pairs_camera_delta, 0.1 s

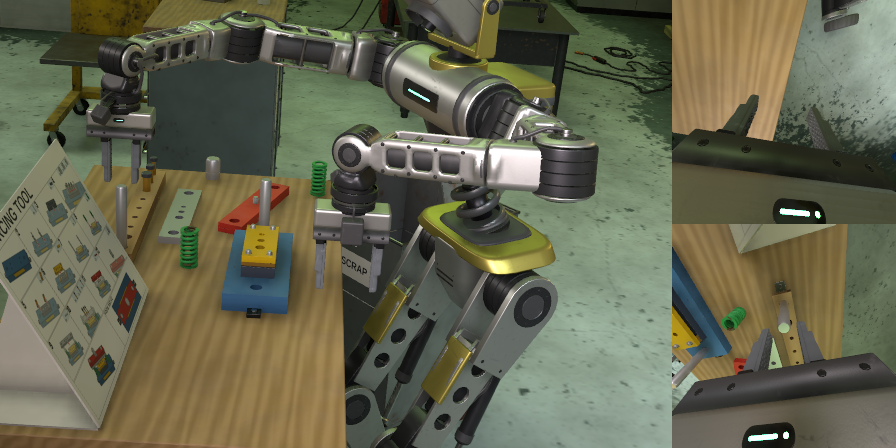R -375 -86 1869, -8 92 38, -100 -7 -4, 36. L 16 85 1600, -8 92 38, 100 7 3, 68. Base. Camera 833, 7 -92 -38

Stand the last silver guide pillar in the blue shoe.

R: position x=-1 y=+18 z=+8 | L: position x=+0 y=+0 z=+0 rotation rx=+0.0 ry=+0.0 rz=+0.1 | base forward=+0 left=+0 turn_left=+0.0
